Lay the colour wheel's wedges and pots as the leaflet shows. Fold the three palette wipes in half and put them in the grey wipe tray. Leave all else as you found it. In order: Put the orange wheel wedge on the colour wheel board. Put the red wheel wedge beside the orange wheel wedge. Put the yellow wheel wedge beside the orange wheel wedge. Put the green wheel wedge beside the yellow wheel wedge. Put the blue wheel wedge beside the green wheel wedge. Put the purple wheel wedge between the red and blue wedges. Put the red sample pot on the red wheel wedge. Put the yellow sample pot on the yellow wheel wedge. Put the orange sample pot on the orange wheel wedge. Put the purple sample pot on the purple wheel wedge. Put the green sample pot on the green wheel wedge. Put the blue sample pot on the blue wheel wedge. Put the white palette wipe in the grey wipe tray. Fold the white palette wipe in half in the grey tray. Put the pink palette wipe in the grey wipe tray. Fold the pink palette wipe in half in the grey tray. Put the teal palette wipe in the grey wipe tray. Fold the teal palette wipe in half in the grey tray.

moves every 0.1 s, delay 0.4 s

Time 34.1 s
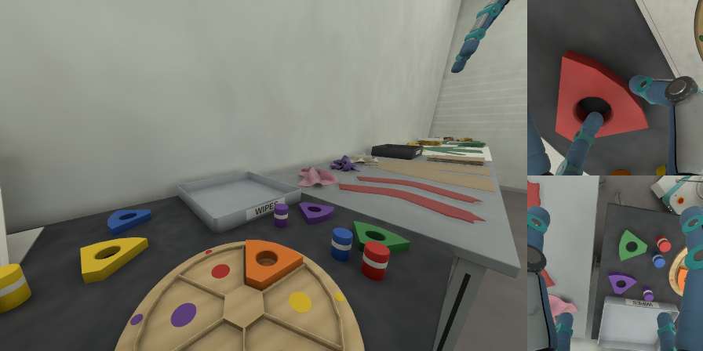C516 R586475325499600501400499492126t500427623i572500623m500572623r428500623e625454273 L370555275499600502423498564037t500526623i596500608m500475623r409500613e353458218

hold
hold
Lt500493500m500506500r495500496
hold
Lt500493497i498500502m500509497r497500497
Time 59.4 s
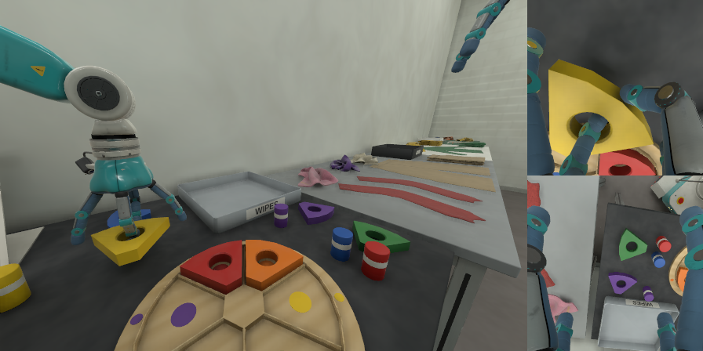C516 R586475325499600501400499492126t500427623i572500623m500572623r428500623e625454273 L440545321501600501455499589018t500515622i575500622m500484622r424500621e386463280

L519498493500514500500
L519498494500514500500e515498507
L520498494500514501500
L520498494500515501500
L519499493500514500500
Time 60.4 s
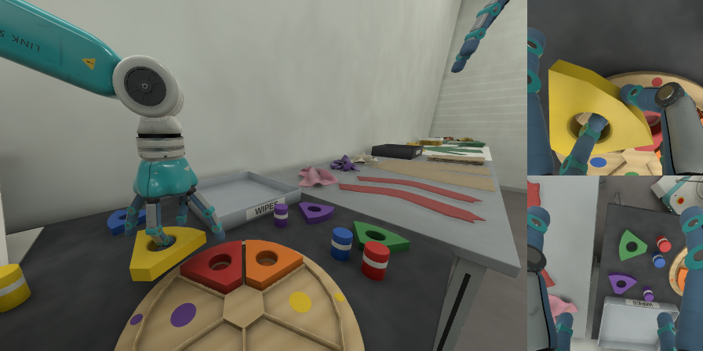C516 R586475325499600501400499492126t500427623i572500623m500572623r428500623e625454273 L461545315499600501508499600018t500515622i575500622m500484622r424500621e400463287

L520498494500515500500
L520498493500514500500
L519498493500514500500
L519499493500514500500
L520499494500514501500
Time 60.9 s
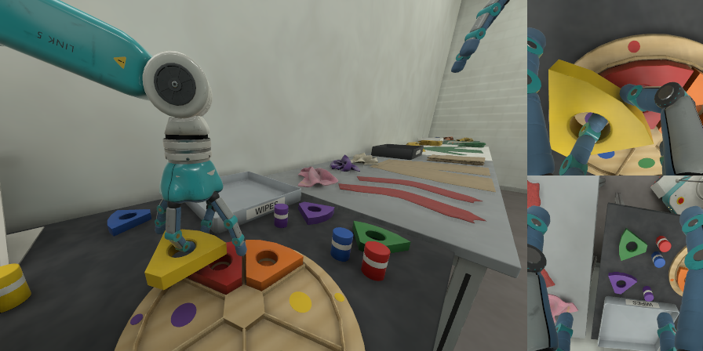C516 R586475325499600501400499492126t500427623i572500623m500572623r428500623e625454273 L472545312499600501534499594018t500515622i575500622m500484622r424500621e408464290

L520498494500515501500
L520498493500515500500
L519499493500514500500
L519499494500514501500
L520498494500514501500
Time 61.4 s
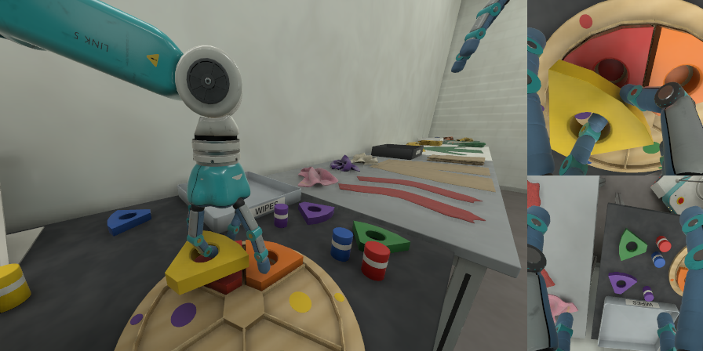C516 R586475325499600501400499492126t500427623i572500623m500572623r428500623e625454273 L482545309498600502558499582018t500515622i575500622m500484622r424500621e417466292

L520498493499514500500
L519498493499514500500
L519499493500515500500
L520499494500514500500
L520499494500514501500
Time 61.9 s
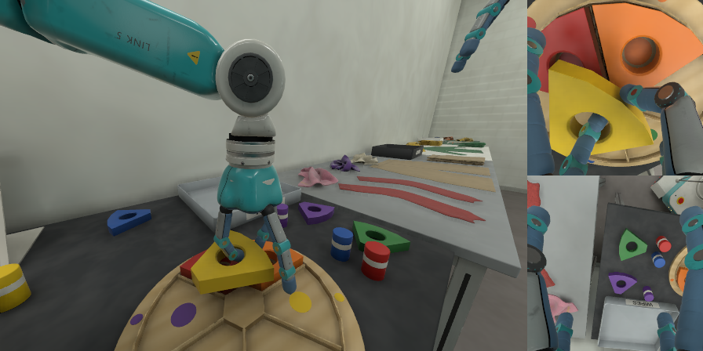C516 R586475325499600501400499492126t500427623i572500623m500572623r428500623e625454273 L493545306498600502578501563018t500515622i575500622m500484622r424500621e427467293

L520498493500514501500
L520498493500515500500
L519499493500514500500
L517500494500514500500
L516501495500514500500
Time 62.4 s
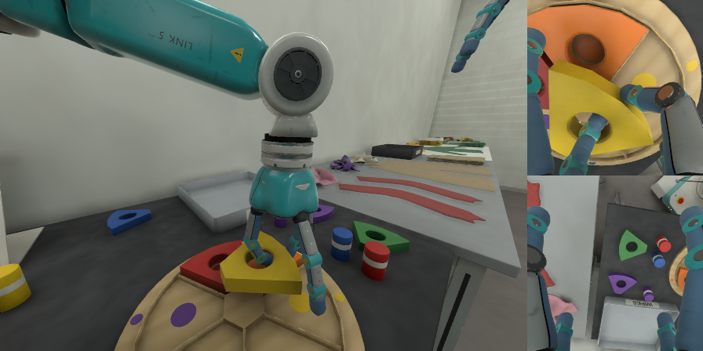C516 R586475325499600501400499492126t500427623i572500623m500572623r428500623e625454273 L504545303497600502591502540018t500515622i575500622m500484622r424500621e436469293

L514504495500511500500
L511506496500507500500
L507508497
L503508499
L501507499
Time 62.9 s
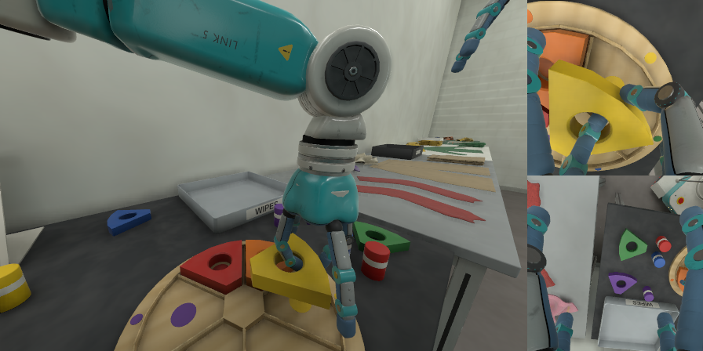C516 R586475325499600501400499492126t500427623i572500623m500572623r428500623e625454273 L514545300498600502599502514018t500515622i575500622m500484622r424500621e446471292

L500504499
L500501499
hold
hold
L500499499
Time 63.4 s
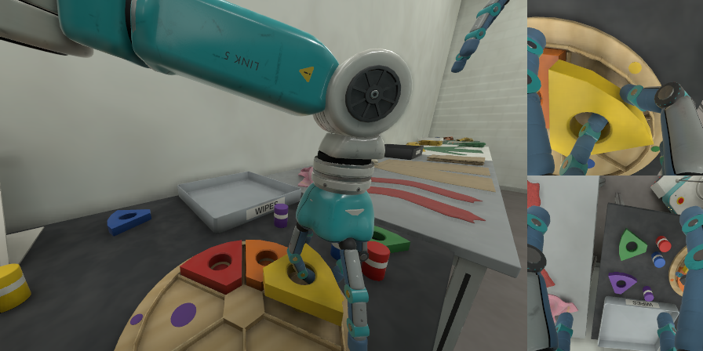C516 R586475325499600501400499492126t500427623i572500623m500572623r428500623e625454273 L517550299498600502600502508018t500515622i575500622m500484622r424500621e450474291

L500501499
L500503498500501500500
L500503498
L500503498
L500504498
L500504498
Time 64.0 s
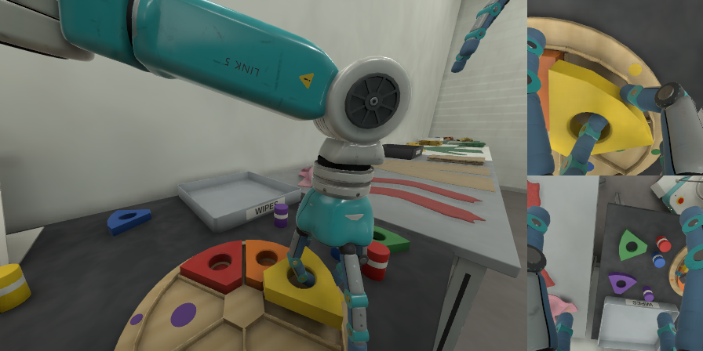C516 R586475325499600501400499492126t500427623i572500623m500572623r428500623e625454273 L517551299498600502600502508018t500515622i575500622m500484622r424500621e450475291

L500503499
L500502499
L500502499
L500502499
L500502499
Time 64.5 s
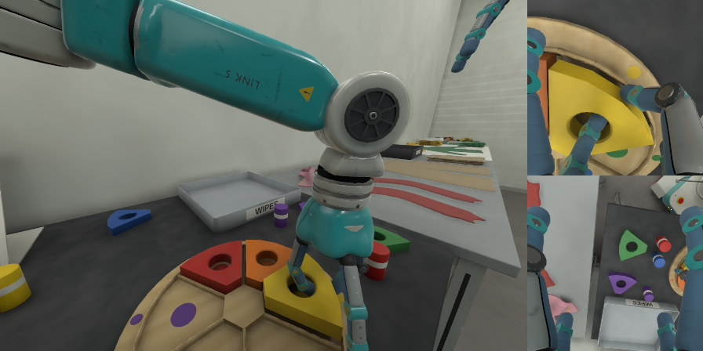C516 R586475325499600501400499492126t500427623i572500623m500572623r428500623e625454273 L517554298498600502600502507018t500515622i575500622m500484622r424500621e450476291

L500502499
L500502499
L500498499
hold
hold
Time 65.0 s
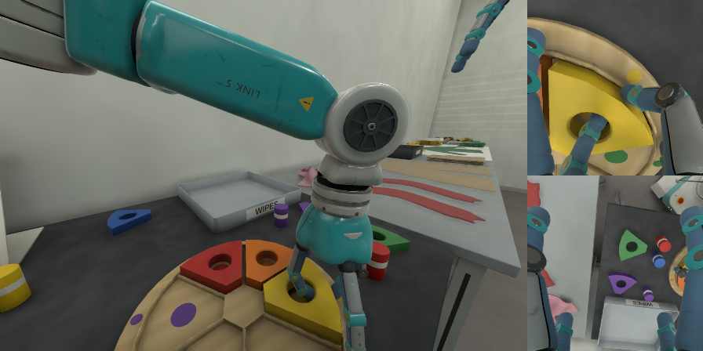C516 R586475325499600501400499492126t500427623i572500623m500572623r428500623e625454273 L517556298498600502600502507018t500514622i575500622m500483622r424500621e450477291

hold
hold
hold
hold
L499499499t500495498m500509496
Lt500498499m500503499
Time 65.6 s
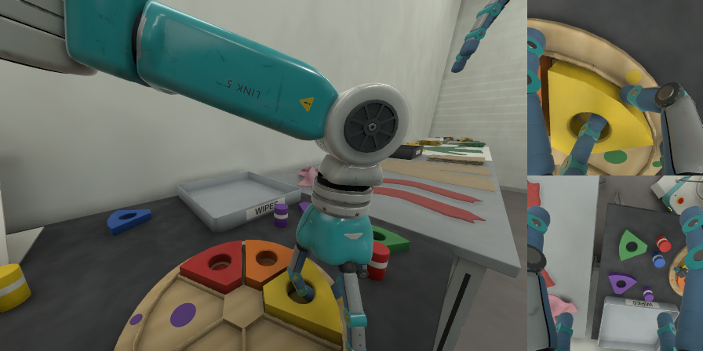C516 R586475325499600501400499492126t500427623i572500623m500572623r428500623e625454273 L517556298498600502600502507018t500514621i575500622m500483622r424500621e450477291

Lt500501500m500499500
Lt500502500m500498500
Lt500504500m500497500
Lt500505500m500496500
Lt500507501i509500495m500495500r491500495
Lt500506501i514500492r486500492
Lm500497500
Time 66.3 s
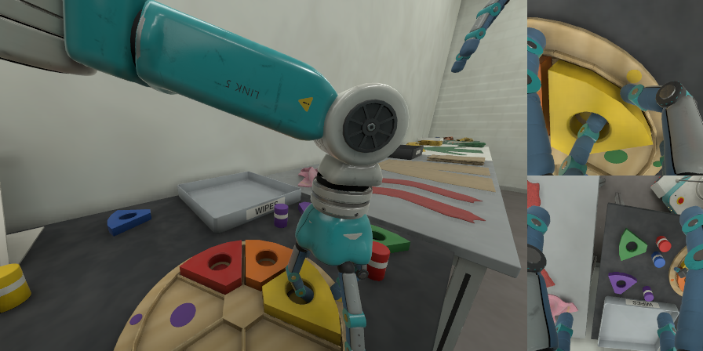C516 R586475325499600501400499492126t500427623i572500623m500572623r428500623e625454273 L517556298498600502600502507022t500516622i575500622m500481623r424500621e450477291

Li513500492r487500492
Lt500501500i509500494r491500494
Li506500495m500499500
Li503500497
Lr499500499
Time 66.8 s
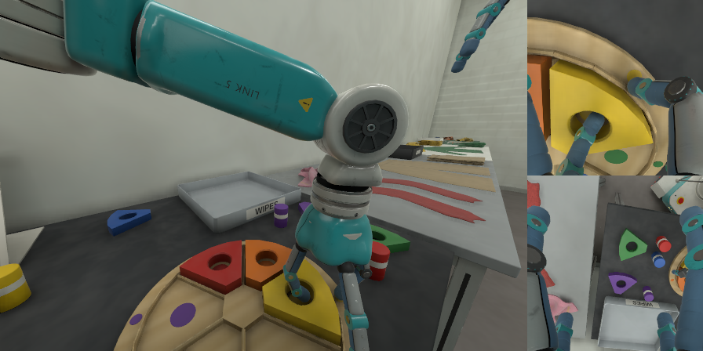C516 R586475325499600501400499492126t500427623i572500623m500572623r428500623e625454273 L517556298498600502600502507034t500524623i587500615m500476623r412500615e450477291

Li502500498
Li502500498r498500498
Ri504500498r496500498 Li502500498
Ri512500494r488500494
Ri512500494r488500494 Li504500496
Ri518500488r482500488
Ri515500489r485500489
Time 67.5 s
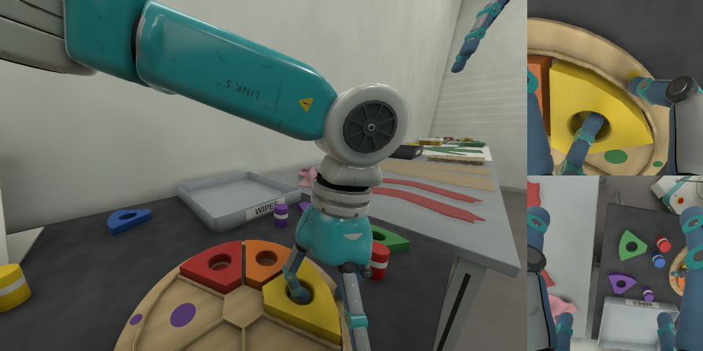C516 R586475325499600501400499492126t500427623i573500623m500572623r427500623e625454273 L517556298498600502600502507036t500524623i592500612m500475623r405500610e450477291

hold
hold
Ri502500499r498500499
Rt500504500i501500499m500496500r499500499 L500498500
R499501500500499500500t500512500m500488500 L500495500
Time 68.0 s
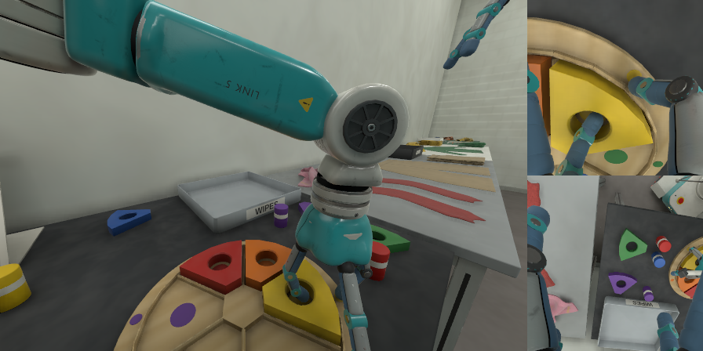C516 R586475325499600501400499492126t500427623i592500612m500572623r408500612e625454273 L517556298498600502600502507036t500524623i592500612m500475623r406500610e450477291

R497504500500498500500e500498499 L500492499
R496508501500497500500t500510500m500490500e500496498 L500487499
R495511502500496500500t500507500m500490500e500496498 L499483499
R493515503500494500500t500506500m500489500e499497500 L499478500
R491518504500493500500t500505500m500489500 L497474501
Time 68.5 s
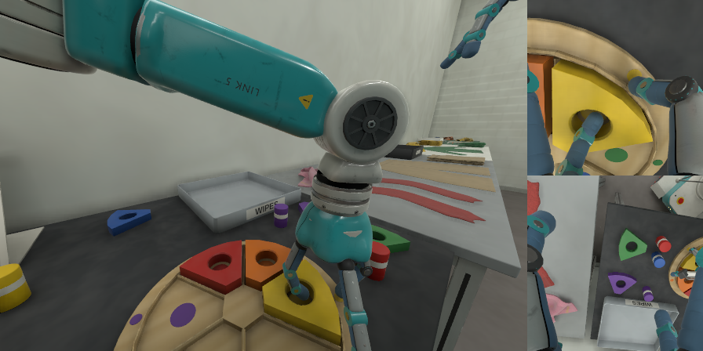C516 R585476325499600500400499491112t500437623i594500611m500563624r406500611e625454273 L517554298498600502600502507036t500524623i592500612m500475623r406500610e450476291

R490519505500492500500t500506500m500489500 L491473503500499500500
R490520505500492500500t500507500m500489500 L483475507500498500500
R489521505500492500500t500508500m500489500 L472482512500496500500
R489521505501492500500t500508500m500488500 L463490516500495500500
R490521505501493500500t500508500m500488500 L459495517499494499500
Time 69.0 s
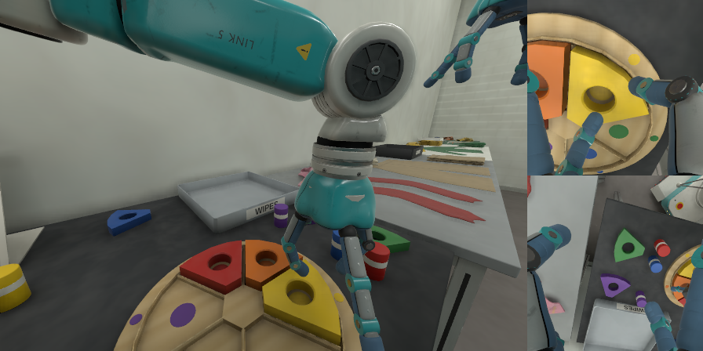C516 R582484327499600500402499481091t500446623i592500612m500550624r408500612e625453273 L516544299498600502600502508036t500524623i592500612m500475623r406500610e448471291

R490521505500493500500t500507500m500487500 L459497518499494499500
R490521505500492500500t500512500m500494500 L459498518500495500500
R490520505500492500500t500512500m500493500 L459499518500495500500
R490520504500492500500t500513499m500496499 L459498518500494500500
R490521504500492500500t500504499m500491498 L459498518500494500500
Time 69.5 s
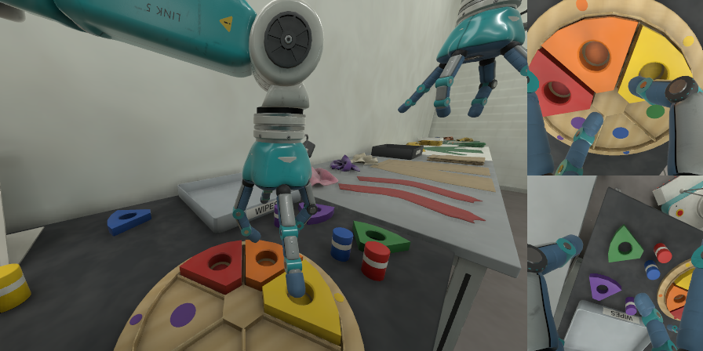C516 R576496330500600501405500468063t500457624i592500612m500534624r408500612e624458276 L498538306499600502599501516036t500524623i592500612m500475623r406500610e432466293

R490521505500492500500t500512496i502500499m500480492r498500499 L459498518500495500500
R490521505500492500500t500503499i504500497m500496499r496500497e494508508 L459498518500495500500
R490521505500492500500t500510497i502500498m500490496r498500498e494506507 L459498518500494500500
R490521505500492500500t500498502i503500497m500511504r497500497 L459498519500494500500
R489521505500493500500m500509503 L459498518500495500500
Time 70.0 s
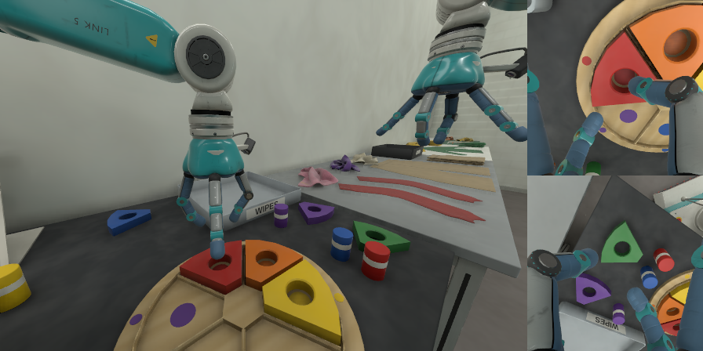C516 R570509334500600500412500452034t500473622i593500612m500520622r407500612e620465282 L474538318499600502596501527036t500524623i592500612m500475623r406500610e409465290

R490521504500493500500i502500498r498500498 L459498518500495500500
R491521504501492500500 L459498518500494500500
R493521503501492500500e496516506 L460498518500494500500
R494520502500494500500 L460498519500495499500e485500492
R496518502500496500500i502500498r498500498 L460498519500495499500
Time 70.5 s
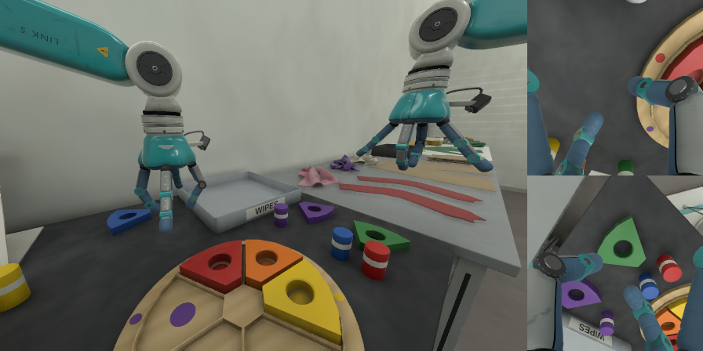C516 R565520336500600500419500441033t500476623i593500611m500522623r407500611e617468285 L453537327499600501593500536036t500524623i592500612m500475623r406500610e397466286

R497516501 L459497519500495500500
R498515500 L459498518500494500500
R498514500i502500498r498500498 L459497519500494500500
R499514500i502500498r498500498 L459498518500495500500
R500514500i502500498r498500498 L460502518500494500500
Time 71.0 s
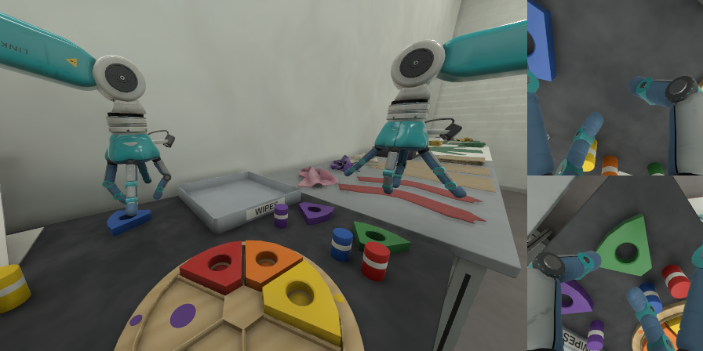C516 R562532338500600500426500433036t500475623i592500612m500525623r408500612e615475288 L431537337500600501589500545036t500524623i592500612m500475623r406500610e388467281

R500514499 L463507517501494500500
R500514499 L473514513501496500500
R500513499i504500497r496500497 L483519508
R500511499 L492518503
R500508499 L497516500500500500500
